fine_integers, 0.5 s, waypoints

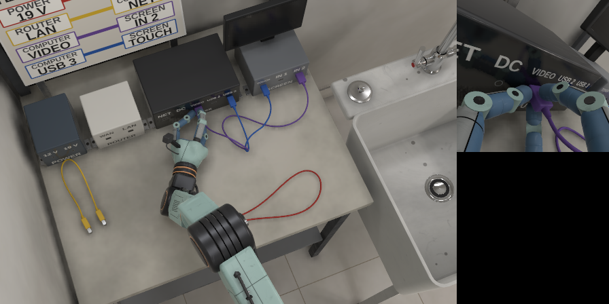R 684 -109 50, 79 -60 -7, -60 -80 4, 11, tips 0 -10 145, 12 9 146, -13 9 147. Base. Camera 82 145 1454, 31 -18 -93, -48 -88 1
68443,-10875,5035,19214,-6013,17580,1101,0,-971,14497,1229,903,14600,-1276,890,14677,0,0,0

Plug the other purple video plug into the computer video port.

67790,-10382,5268,19626,-5892,17027,1536,0,-1304,14498,1325,901,14568,-1488,1035,14642,-24,12,2
